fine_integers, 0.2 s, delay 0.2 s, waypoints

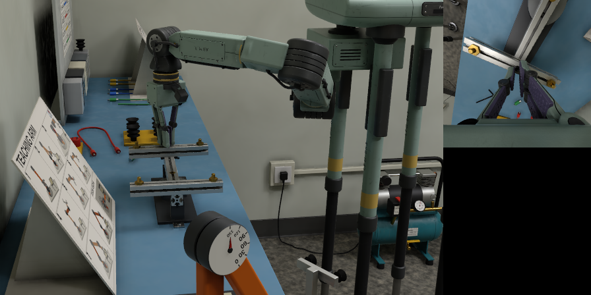R 629 72 964, 0 0 -100, 90 44 0, 8. Base. Camera 740 1611 1452, -15 -94 -32, -99 16 1
62858,7204,96391,16695,26612,7,797,0,0,0

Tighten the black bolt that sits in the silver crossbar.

62418,7246,96397,25319,18587,31,12,-53,25,1
